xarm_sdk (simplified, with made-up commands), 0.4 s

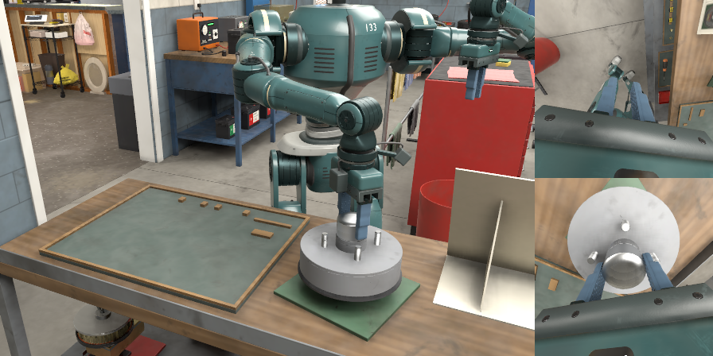R 618 -139 1010, 1 1 -100, 99 17 1, 56. L 299 272 1170, 0 0 -100, 54 -84 0, 22. Base. Camera 1386 -431 1444, -91 16 -39, 17 99 0
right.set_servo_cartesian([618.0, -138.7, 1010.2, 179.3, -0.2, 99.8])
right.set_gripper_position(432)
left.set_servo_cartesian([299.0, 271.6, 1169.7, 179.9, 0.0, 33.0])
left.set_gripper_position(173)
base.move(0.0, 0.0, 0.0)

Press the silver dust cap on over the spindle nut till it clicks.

right.set_servo_cartesian([617.1, -139.2, 992.7, 179.8, -0.3, 99.8])
right.set_gripper_position(358)
left.set_servo_cartesian([300.2, 271.3, 1169.3, 180.0, 0.1, 33.0])
base.move(0.1, 0.1, 0.0)
